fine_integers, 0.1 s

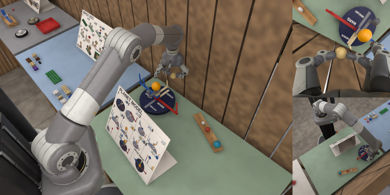R 637 420 981, 5 7 -100, -75 66 1, 26, tips 0 -26 158, 30 95 176, 0 23 159, -30 96 176. Base. Camera 267 -456 1881, 15 65 -75, 94 -32 -9
63700,41965,98090,-12642,27948,674,2643,0,-2635,15797,3034,9501,17646,0,2338,15937,-3034,9556,17589,0,0,0

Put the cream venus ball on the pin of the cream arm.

62675,46893,95766,-12840,27818,656,1198,0,-2151,15577,3034,9550,17607,0,1644,15635,-3034,9457,17589,0,4,-1
